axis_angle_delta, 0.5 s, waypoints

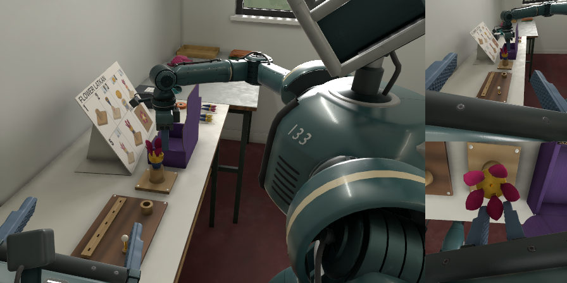R 439 -353 141, -1 -1 -100, 28 -96 1, 22. L 372 237 363, 23 -97 -7, -92 -19 -33, 110. Base. Camera 198 504 632, 10 -87 -47, -99 -14 5

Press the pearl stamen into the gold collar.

right position: 0.0 0.0 -0.3; rotation: 0.16 0.25 -0.95 0.3; gripper: 3.8
left position: 0.0 0.0 0.0
base: 0.0 0.0 0.0
